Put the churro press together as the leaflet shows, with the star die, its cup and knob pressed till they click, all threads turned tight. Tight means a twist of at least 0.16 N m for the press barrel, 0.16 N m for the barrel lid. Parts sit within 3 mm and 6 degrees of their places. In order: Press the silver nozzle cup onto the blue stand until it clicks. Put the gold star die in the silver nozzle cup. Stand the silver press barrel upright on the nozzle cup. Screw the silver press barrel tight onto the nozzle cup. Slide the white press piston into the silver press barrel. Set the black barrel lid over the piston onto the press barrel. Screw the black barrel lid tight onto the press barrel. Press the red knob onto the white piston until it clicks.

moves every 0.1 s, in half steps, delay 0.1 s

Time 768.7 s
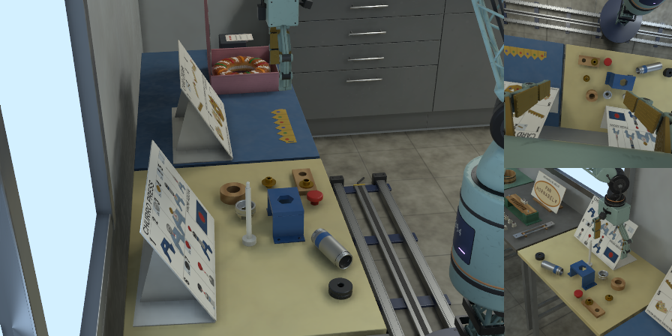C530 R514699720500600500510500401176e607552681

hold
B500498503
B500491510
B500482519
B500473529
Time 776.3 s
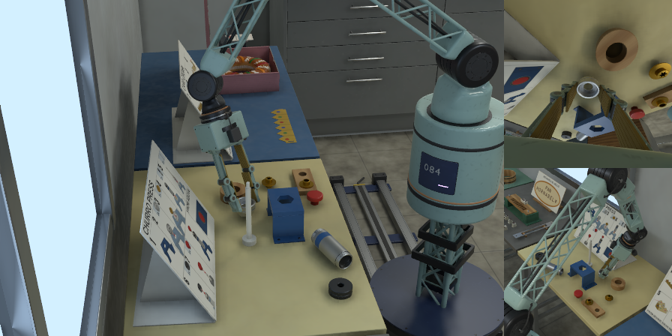C530 R488773681529591470571500570056e532602725

R500434500
R500454500
R500480500499498496500
hold
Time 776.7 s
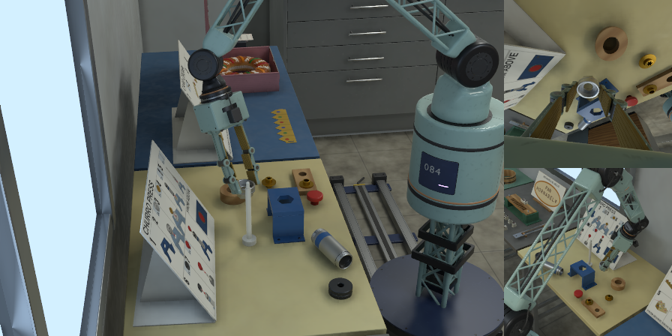C530 R488759681528591471571501570056e539593727

hold
hold
R503488497
R511476494500498500500
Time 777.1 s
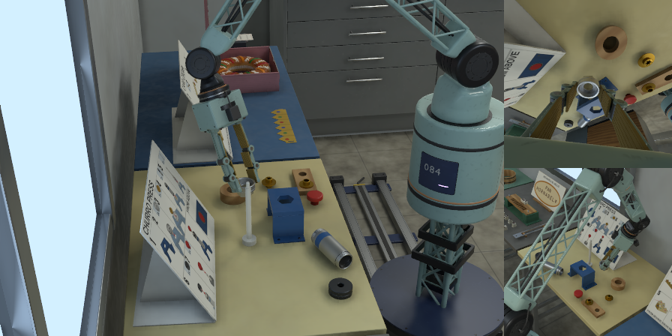C530 R488758681530591470571500571056e539594727

R533464485501494502500
R558462472501492502500
R582470462502488499500
R591484457502486499500
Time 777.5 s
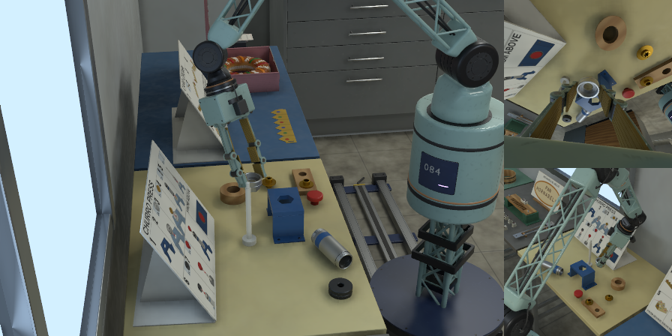C530 R495752678529591471568501573056e545587725

R583496460501488497500
R569504467501490497500
R543510479
R522514490
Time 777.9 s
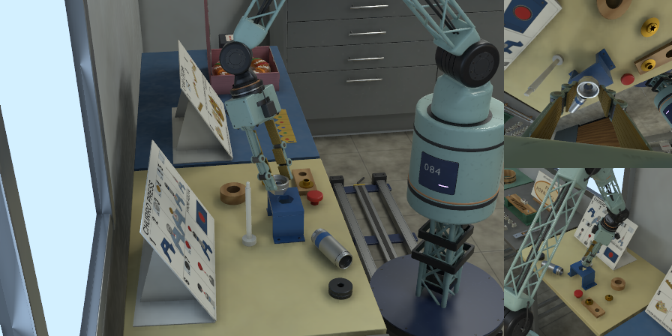C530 R513751669531592475561500579056e556581717

R507514497
R502512499
R500506500
hold
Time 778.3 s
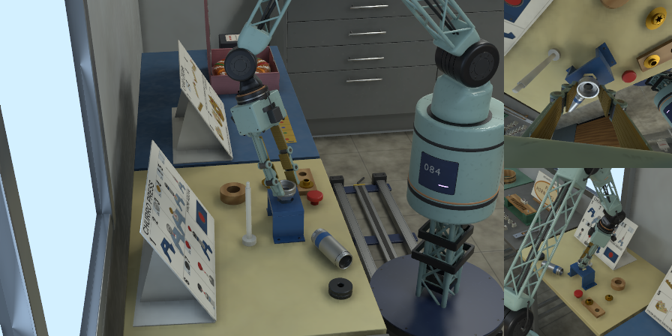C530 R515753668532591475561500579056e554582717

R500500500
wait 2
R499506503
R499512503500498500500
R501514502
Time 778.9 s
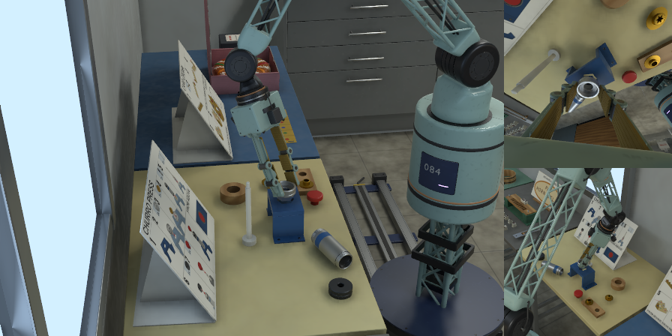C530 R515754668532591475561500579056e554583716

R500512500
R500510500
R498508501
R498504501
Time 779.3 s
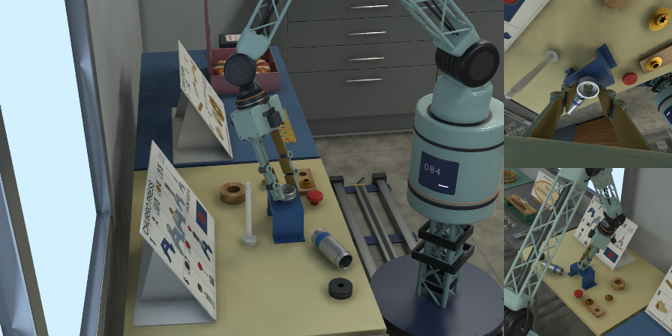C530 R515757669533591475561500580056e552584716

hold
hold
hold
R500506500
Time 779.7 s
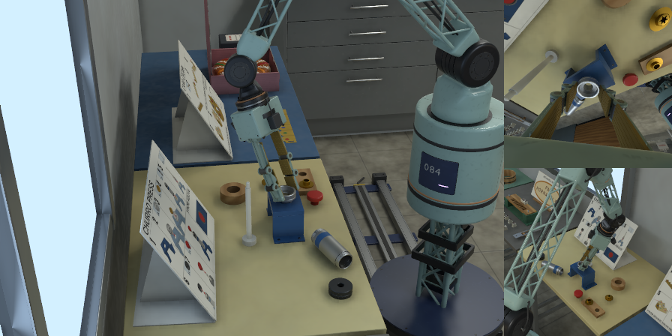C530 R515758669532591475561500580056e552585716

R500514500
R500516500
R498510501
R500510500
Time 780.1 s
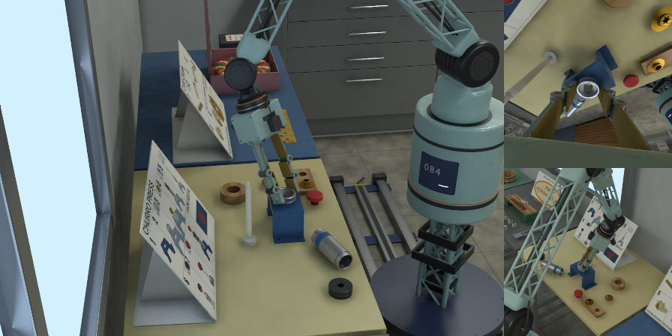C530 R515760669532591475561500580056e551586715

hold
hold
R500514500
R500518500
R500520500
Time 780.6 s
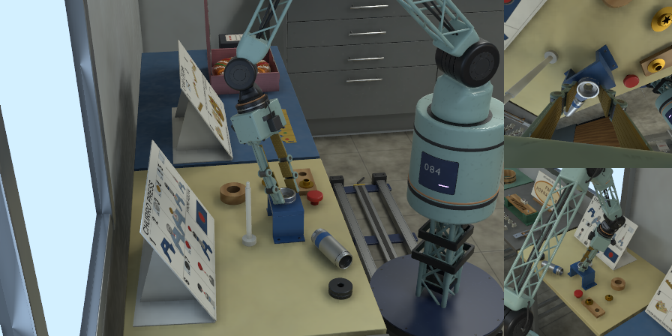C530 R515760669533591475561500580056e550586715

R500522500
hold
hold
R500512500
R500504500
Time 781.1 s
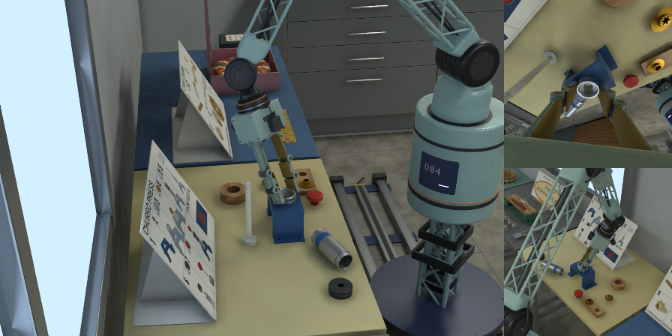C530 R515760668532592476560500580056e550586715

R500498500
R498496501
hold
hold
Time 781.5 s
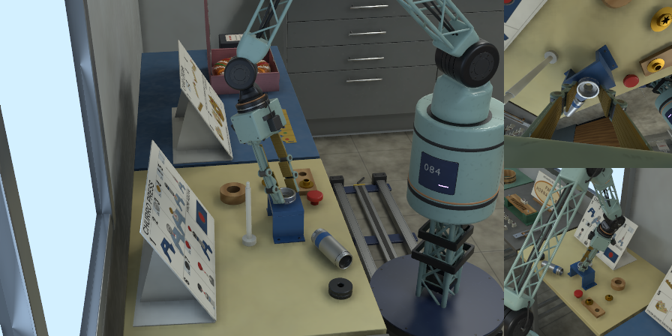C530 R515759669532591475561500579056e551586715

hold
R500492500
R500486500
R501488502
R500498500
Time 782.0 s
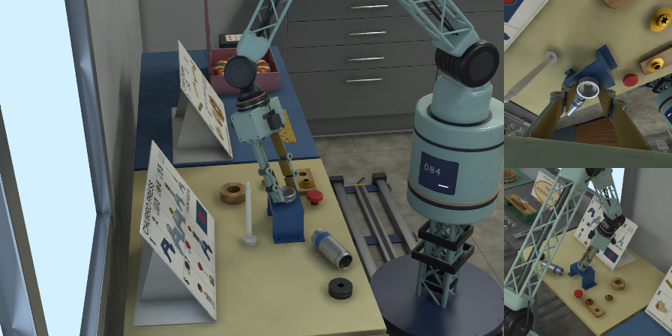C530 R515758669532591475561500580056e552585716

R500510500
R500516500
R500516500
R498512501
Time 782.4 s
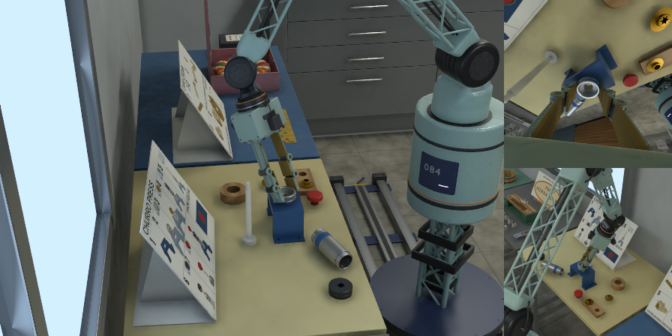C530 R515759669532591475561500580056e551586715

hold
hold
R500516500
R500524500
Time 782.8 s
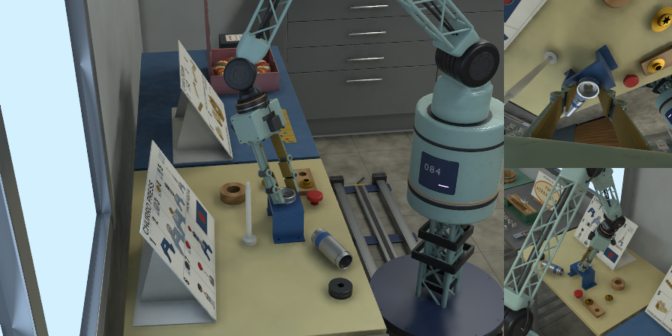C530 R515760669533591475561500580056e550586715

R500526500
R500528500
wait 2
R500516500
R500504500
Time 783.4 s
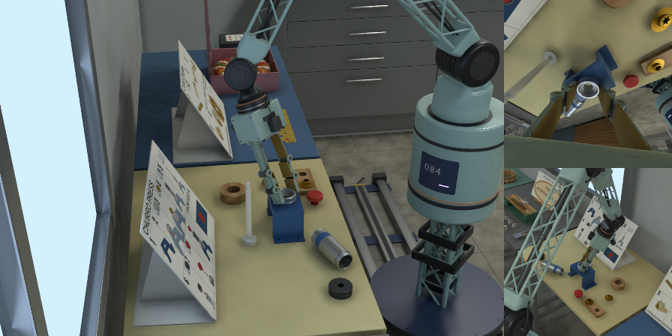C530 R515760669532591476560500580056e550586715

R500498500
R500496500
R500498500
hold
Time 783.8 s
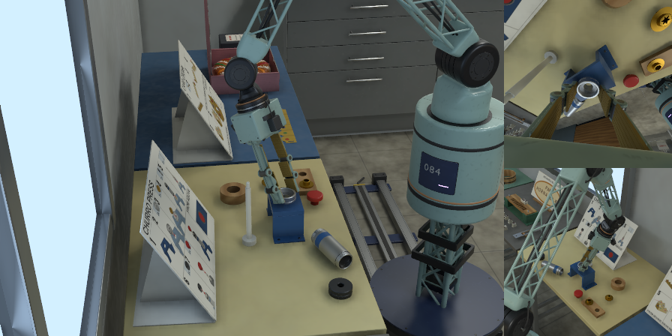C530 R515759669532591475561500579056e551586715

hold
hold
R500492500
R498486501
hold
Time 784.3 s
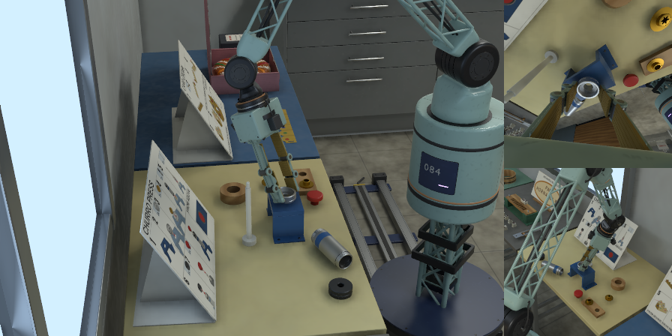C530 R515758669532591475561500580056e552585716

hold
R500508500
R501514502
R500518500
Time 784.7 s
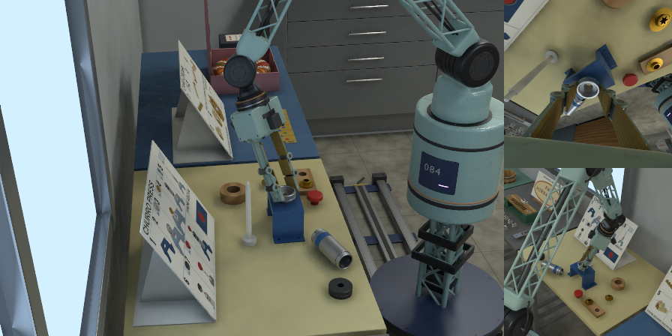C530 R515759669532591475561500580056e551585716

R500512500
R500510500
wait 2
R500520500
R500528500
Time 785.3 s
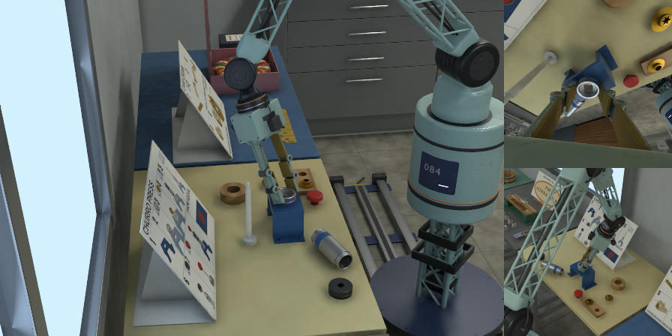C530 R515760669532591475561500580056e550586715

R500532500
R500534500
hold
hold
R500520500
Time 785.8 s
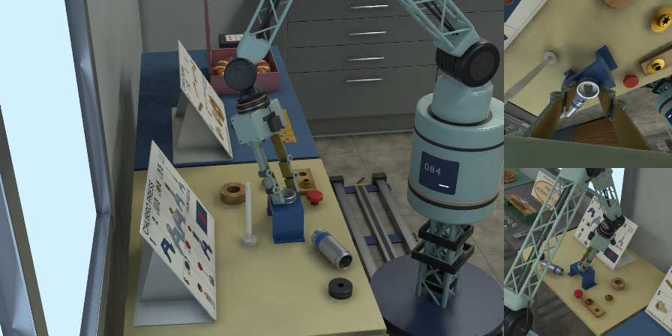C530 R515760669532591476560500580056e550586715

R500506500
R500500500
R500496500
R500496500
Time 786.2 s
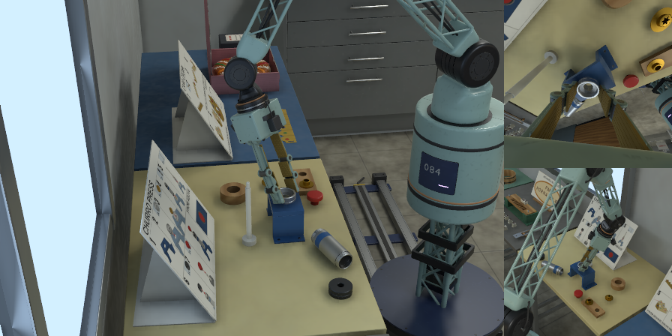C530 R515759669532591475561500580056e551586715

hold
hold
hold
R500500500
R500504500500500500510
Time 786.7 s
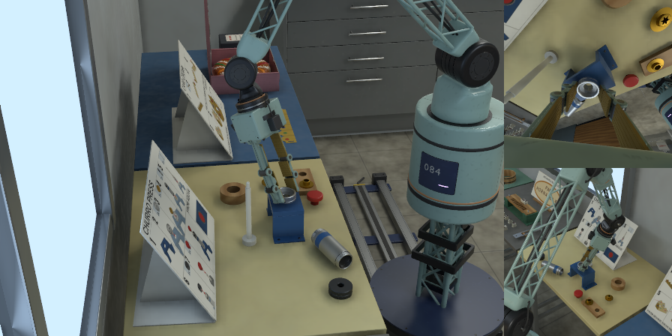C530 R515759669532591475561500580056e551585715

R500504500500500500508
hold
hold
R500500500
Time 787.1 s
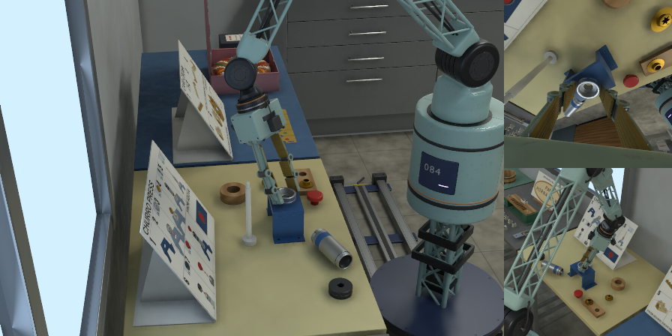C530 R515760669532591475561500580065e551586715

R500496500
R500492500500500500482
hold
hold
hold
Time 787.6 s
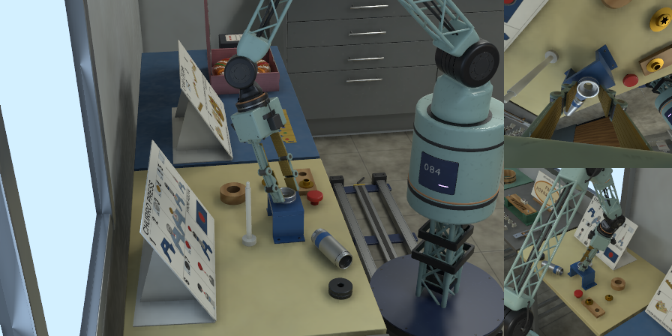C530 R515758669532591475561500580057e551585715

hold
hold
R500502500
R500506500
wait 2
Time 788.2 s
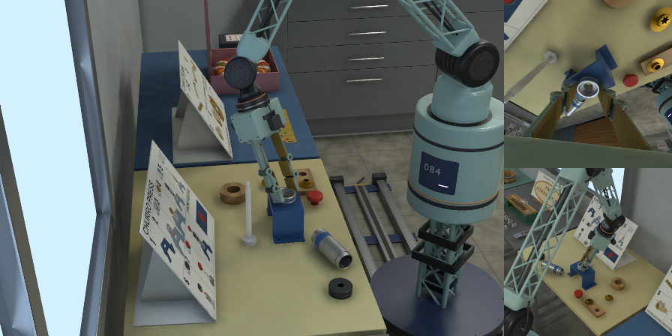C530 R515759669532591475561500580056e551585715

R500512500
R500518500
R500522500
R500522500
hold
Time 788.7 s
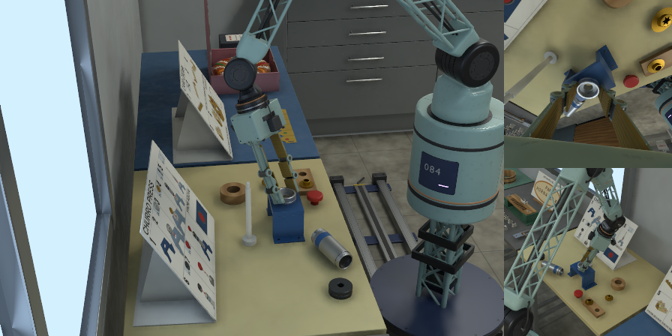C530 R515760669533591475560500580056e550586715

hold
R500510500
R500504500
R500500500
R500496500
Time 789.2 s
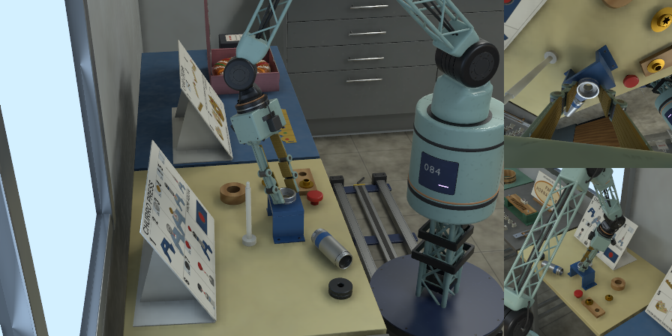C530 R515760669533591475560500580056e550586715

hold
hold
hold
hold
R500502500500500500511
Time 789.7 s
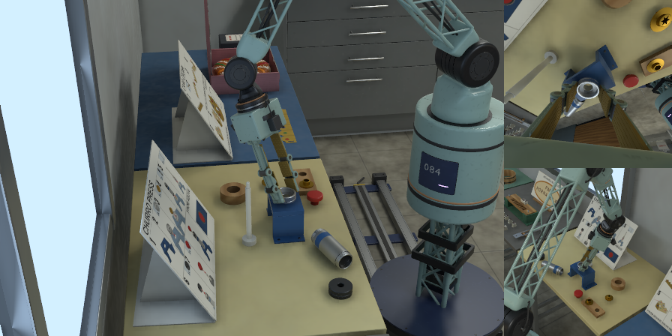C530 R515759669532591475561500580056e551586715

hold
hold
hold
R500498500501500502500
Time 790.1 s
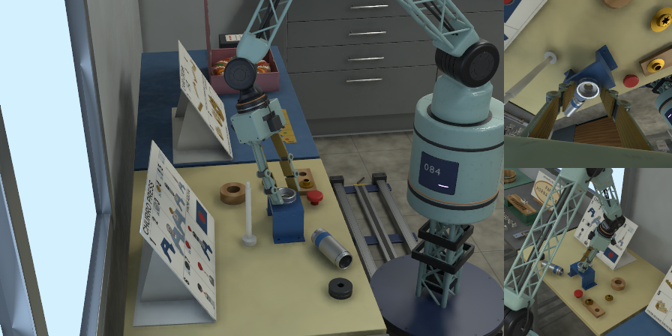C530 R515759669532591475561500580068e551586715

R502490499509500512500
R502480499517500523500
R504474499524500529500
R502476499525500533500
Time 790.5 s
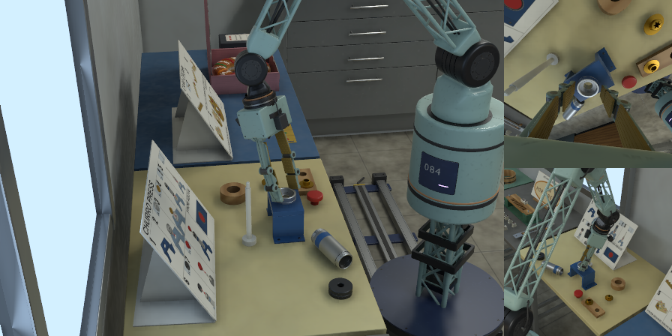C530 R515757669523596482561500579067e557581714

R503480497525500533500
R504486494524500529500
R502494493516500520500
hold
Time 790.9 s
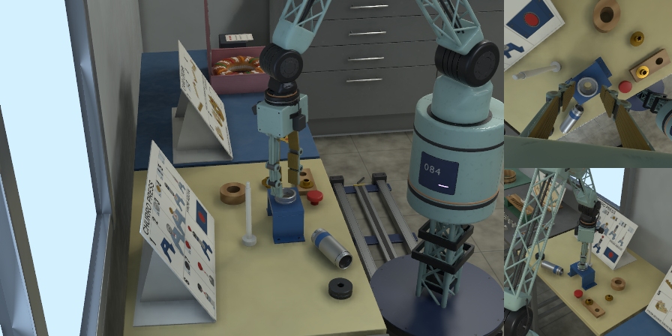C530 R516753668502600498561501579067e571573707

hold
R500500500502500499474
hold
R500500500500500500500
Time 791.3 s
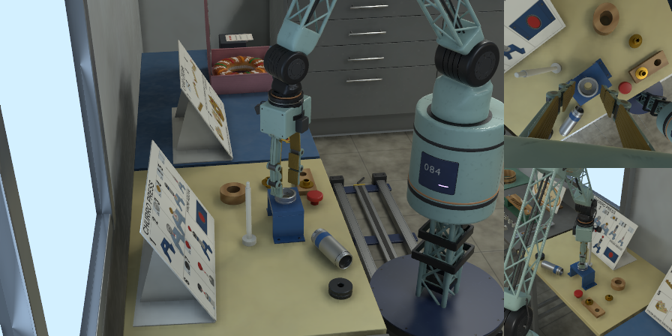C530 R516753668500600500561500579068e573572706

hold
hold
hold
hold
R500508500
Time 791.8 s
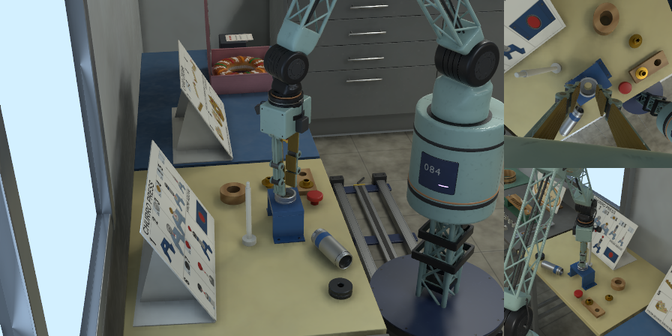C530 R516753668500600500561500579041e574572706

R500516500
R500518500
R500512500
R500506500
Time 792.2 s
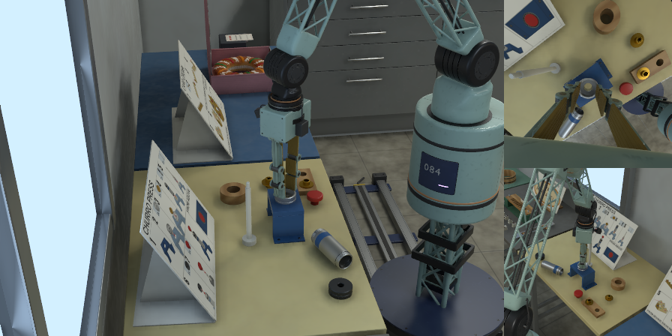C530 R516755668500600500561500579041e572574705

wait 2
R500514500
R500520500
R500524500
R500526500
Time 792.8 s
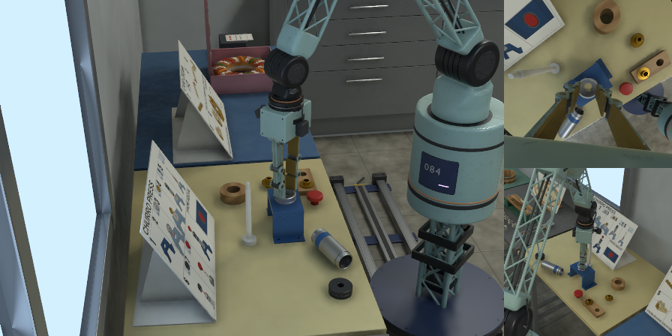C530 R516756668500600500561500579042e572574704

hold
hold
R500516500
R500508500
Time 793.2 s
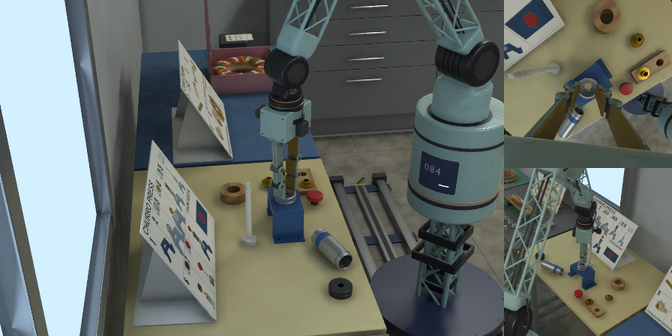C530 R516756668500600500561500579042e572574704

R500506500
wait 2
R500498500
R500494500500500500525
R500494500
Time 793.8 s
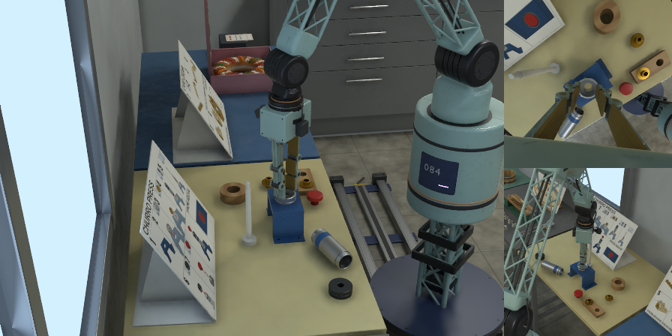C530 R516755668500600500561500579041e572574705

hold
hold
hold
hold
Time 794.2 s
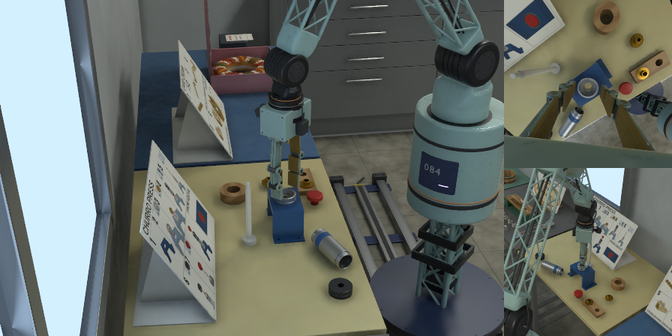C530 R516755668500600500561500579067e572573705

R500502500
R500514500
R500526500500500500480
R500520500
hold
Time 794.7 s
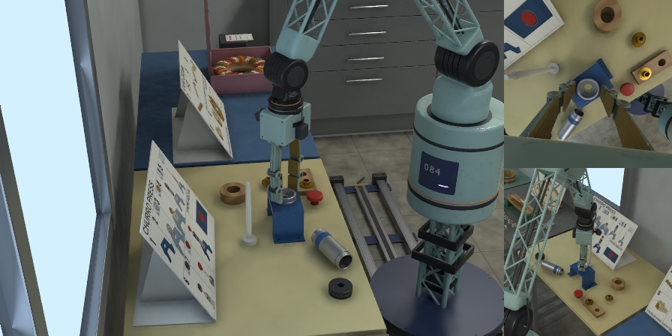C530 R516759668500600500561500579061e571575704

R500498500
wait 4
R500496500
hold
hold
R500494500
R500492500
hold
hold
R500494500500500500515
R500496500
hold
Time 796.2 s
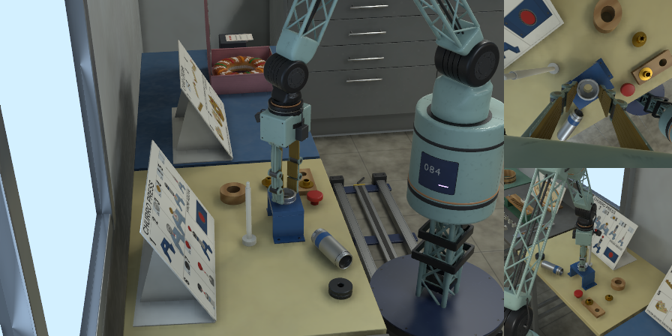C530 R516759668500600500561500579056e570575703

hold
hold
hold
hold
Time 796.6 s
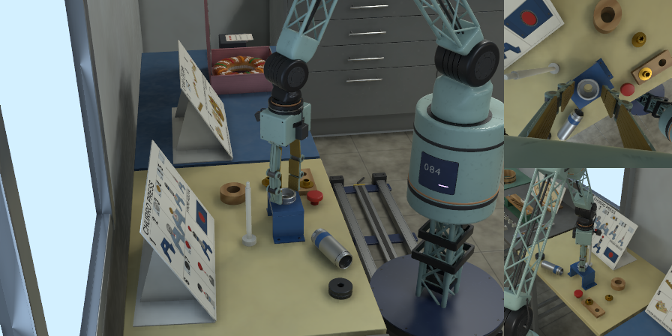C530 R516758668500600500561500579072e571575704

hold
hold
hold
R500502500
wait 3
R500484500
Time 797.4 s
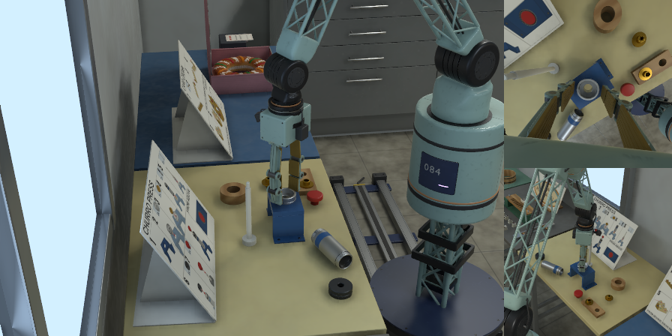C530 R516758668500600500561500579072e570575703

R500468504500500500472
R495462532500504500500
R489472562500510500500
R482486593500518500500
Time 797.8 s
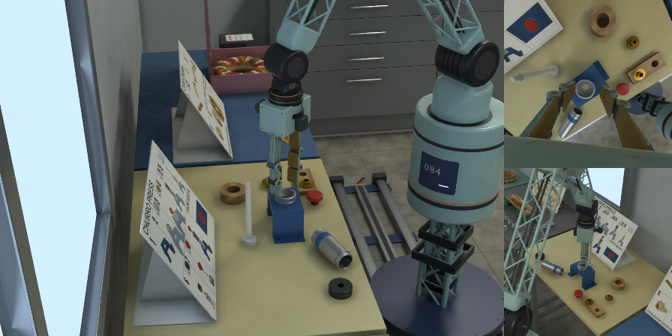C530 R515752672500600500563500578060e573572707

R480496610500522500500
R477510620501526497500
R478516622502528499500
R478528617503526501500
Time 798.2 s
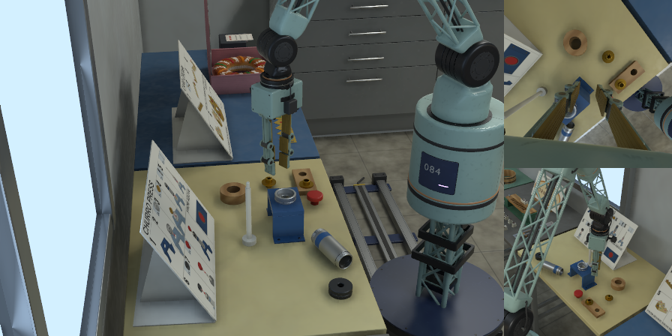C530 R511752696501600498575501566044e571569721

R481538608504524500500
R485550585504522500500
R489558560504518500500
R494558534504512500500
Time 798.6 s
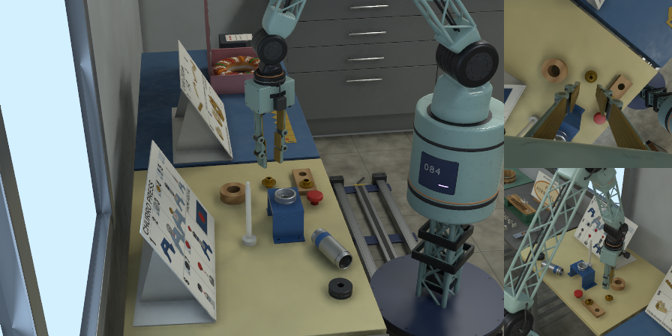C530 R507761717500600497585501552044e562572733

R498552516504506500500
R501538504504504500500
R501524502
R500512500
